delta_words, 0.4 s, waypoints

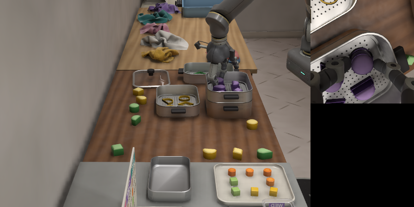R 243 685 1885, 5 96 27, 52 -25 82, 36, tips 0 -30 176, 30 110 168, 0 29 178, -30 110 168. Base. Camera 788, -1 39 92, 100 2 0

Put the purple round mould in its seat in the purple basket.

R down 3 tipaway 0 open 4t500498500i500498501m500502500r500498501
